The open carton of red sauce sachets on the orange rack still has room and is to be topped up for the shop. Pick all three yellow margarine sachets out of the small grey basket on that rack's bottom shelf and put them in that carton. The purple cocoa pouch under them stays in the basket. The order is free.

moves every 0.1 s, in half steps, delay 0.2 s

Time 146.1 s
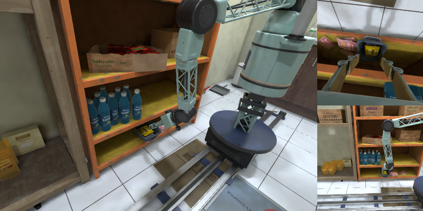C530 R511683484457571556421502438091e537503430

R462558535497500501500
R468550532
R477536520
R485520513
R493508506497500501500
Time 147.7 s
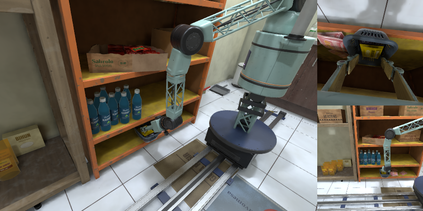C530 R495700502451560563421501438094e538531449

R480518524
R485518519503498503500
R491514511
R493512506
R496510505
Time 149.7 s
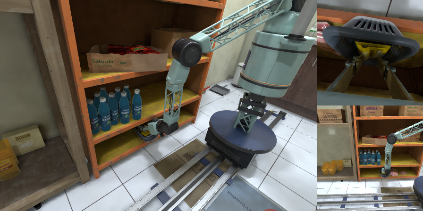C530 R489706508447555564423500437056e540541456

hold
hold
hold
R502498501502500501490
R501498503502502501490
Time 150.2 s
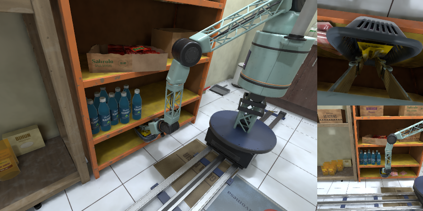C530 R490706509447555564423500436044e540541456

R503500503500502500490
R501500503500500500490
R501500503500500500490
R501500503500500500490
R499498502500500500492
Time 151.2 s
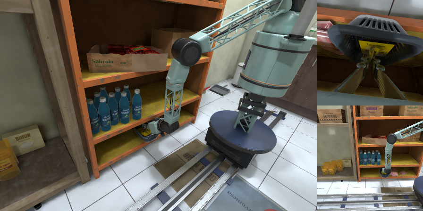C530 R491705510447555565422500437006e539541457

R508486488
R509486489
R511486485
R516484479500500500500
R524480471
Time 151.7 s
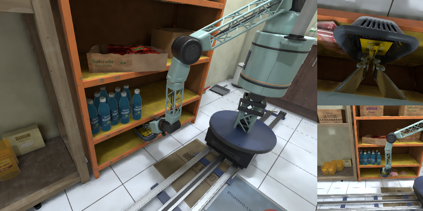C530 R493702508447555565423500437006e539537453

R530478468
R532478464
R530478463502500501500
R530478463
R530480468
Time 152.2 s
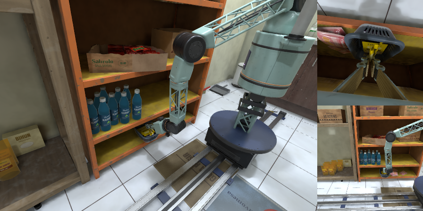C530 R501696498446555564423499436006e541531442

R518488480
R505496494
hold
hold
hold
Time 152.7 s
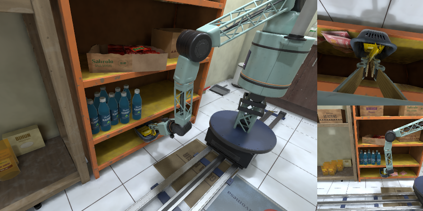C530 R505693494446555564423500436006e543529436

hold
R523482473493498492500
R544464447484498486500
R549448437482498485500
R541446444485500484500
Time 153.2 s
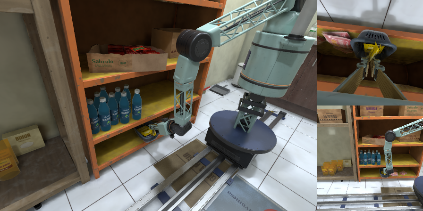C530 R508691490447558562424500435006e542521431

R530430448488502488500
R520418452492504490500
R509408456
R499402458
R492396461
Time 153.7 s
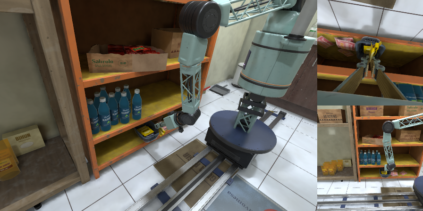C530 R516671474452570553425499434006e541495420

R487396461501502498500
R482398463
R476398467
R473396468
R472396465
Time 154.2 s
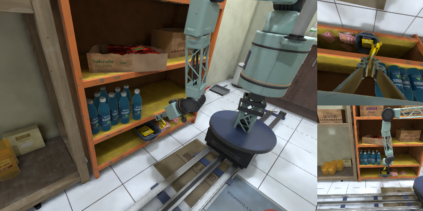C530 R513644464453571553425499434006e542466413

R472398465
R471398467
R471396467
R471398467
R472400465
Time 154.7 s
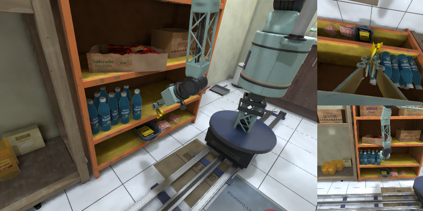C530 R506619456454571553424500434006e547438412

R474400466
R474398466
R471398467
R471398467
R472398465
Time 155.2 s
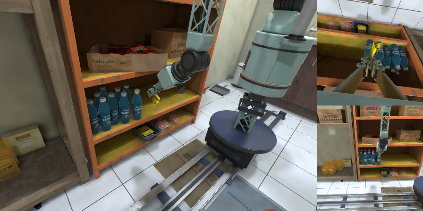C530 R499592447454571553424500435006e554413413

R472398465
R471400467
R473400468
R473400468
R470402469503502503500
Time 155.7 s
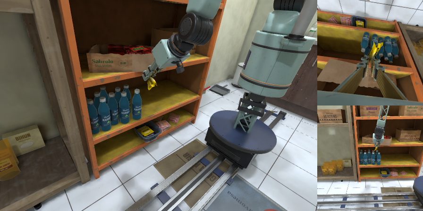C530 R491562437454571553424500435006e563392417

R463408474506502507500
R454416481511504514500
R447426491515506520500
R439438503518506524500
R433450516517506525500
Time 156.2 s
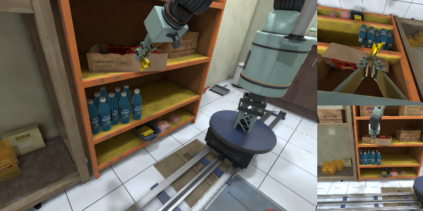C530 R482540431451566557423498437006e569382418

R430468532514504522500
R431484545511502514500
R430496556
R433504560504498506500
R438506558
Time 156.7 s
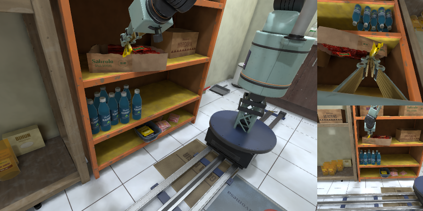C530 R463530440446552567420494440006e562388422

R447506548
R464504536
R477504522
R489502510
hold
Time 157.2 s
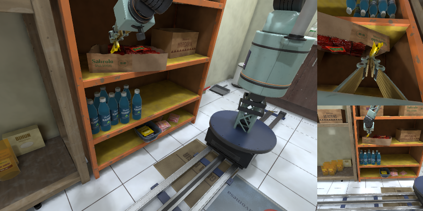C530 R452531451445551567420493440006e555391429

hold
hold
hold
hold
R471504531499504502500
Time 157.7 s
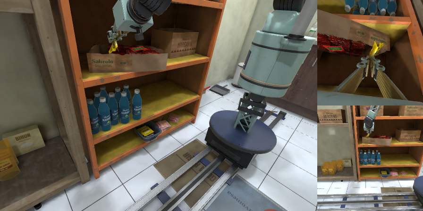C530 R451531451444550566421493439006e555391430

R444508560498508504500
R429514578497510503500
R434512571497508503500
R444522560495506502500
R454538547492504498500
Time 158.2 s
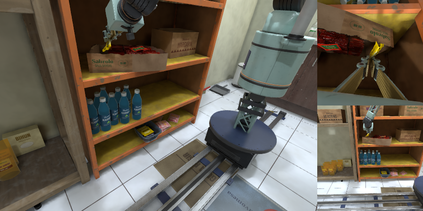C530 R440533463448550569417491444006e547397439

R470556532487502494500
R480568519483500490500
R487576514481498489500
R489576510481496489500
R490564508486498492500
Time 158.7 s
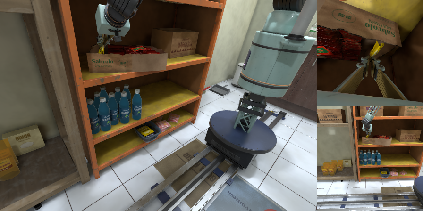C530 R430548473455562565414491449006e539406447

R493552506491498496500
R494544504
R496536505497498501520
R497524503
hold
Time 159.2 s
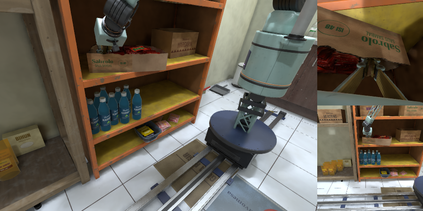C530 R428562475457567560414491449006e534414450

hold
hold
hold
hold
hold
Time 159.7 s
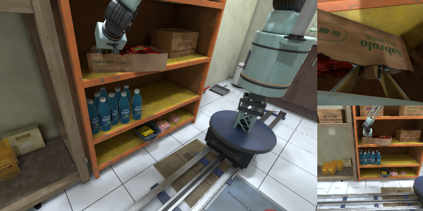C530 R428563475457567560415490449026e534414450

hold
R503478497
R508452493
R512426488507500503500
R515420487514500508500
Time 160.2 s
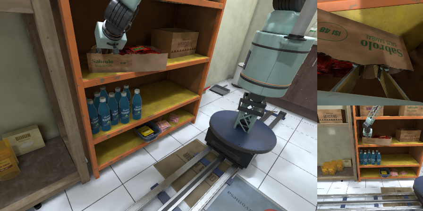C530 R428560475456567560415490449026e536410450

R518412484520502514500
R523410478524502515500
R537432462521502512500
R555460448514502508500
R568482434
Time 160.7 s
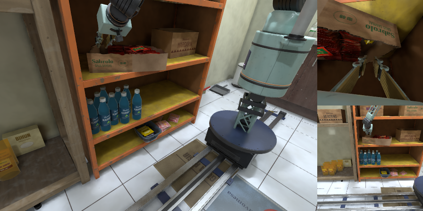C530 R433538470450555567416489447026e544399442

R576496425
R580502422
R582502423
R582504423
R582504423
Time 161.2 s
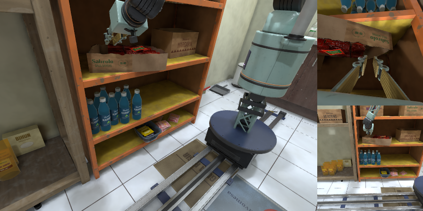C530 R452534452448550569417488446026e555394427

R577508428500502496500
R577516437499500493540
R572534454495496487540
R568552472491490481540
R561568491487488476540
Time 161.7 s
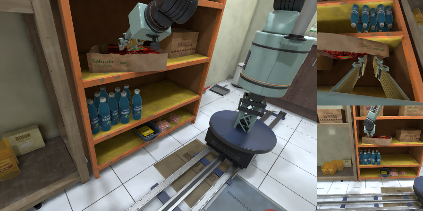C530 R474538433448553567418490444035e566392414

R558578502486486474540
R550586512487488476531
R544592518489492482500
R535598525492496488500
R530600531495498491500
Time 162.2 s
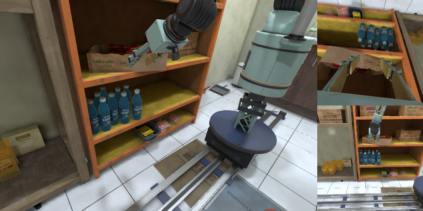C530 R488558433451567556424498435094e565392414

R527604532
R527602532
R525602531
R524602533
R525602531
